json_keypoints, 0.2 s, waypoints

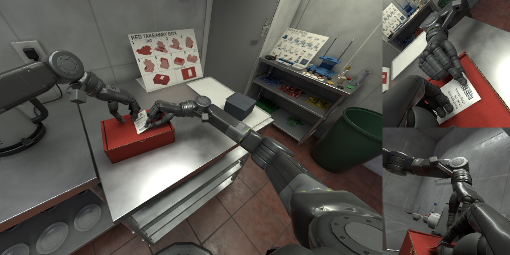R 544 -69 902, -11 83 -54, 28 55 79, 0, tips 15 41 124, 17 51 125, 6 45 62, -10 43 56, -22 42 51. L 587 -7 915, 0 0 -100, -9 100 0, 20, tips 15 -30 125, 21 -64 125, 4 -64 126, -13 -65 121, -27 -67 109. Base. Head -24 38. Camera 147 -37 1279, 62 -33 -71, -41 -91 6
{"right": {"points": [557.2, -168.8, 966.9, 540.8, -74.6, 893.7, 546.3, -63.6, 909.4], "thumb": [15.4, 41.2, 123.8], "index": [17.0, 50.8, 125.2], "middle": [6.1, 45.2, 62.4], "ring": [-10.1, 43.3, 55.6], "little": [-22.1, 42.2, 51.0]}, "left": {"points": [587.0, -7.3, 1034.8, 585.1, 12.8, 914.8, 588.7, -26.7, 914.7], "thumb": [15.4, -29.6, 124.5], "index": [20.8, -64.3, 125.4], "middle": [3.9, -64.3, 125.6], "ring": [-12.7, -65.1, 121.3], "little": [-27.2, -66.8, 109.1]}, "base": [0.0, 0.0, 0.000], "head": [-0.427, 0.657]}

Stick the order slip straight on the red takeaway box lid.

{"right": {"points": [557.3, -171.8, 960.9, 540.9, -76.1, 889.6, 546.4, -65.4, 905.6], "thumb": [21.8, 56.3, 117.7], "index": [19.5, 34.6, 117.5], "middle": [6.1, 45.2, 62.2], "ring": [-10.3, 43.5, 55.3], "little": [-21.7, 42.2, 51.2]}, "left": {"points": [581.9, -12.4, 1022.4, 579.7, 7.6, 902.5, 583.4, -32.2, 902.4], "thumb": [15.5, -29.3, 124.6], "index": [20.8, -64.3, 125.7], "middle": [3.9, -64.2, 125.8], "little": [-27.3, -67.0, 109.1]}, "base": [0.0, -0.2, 0.000]}
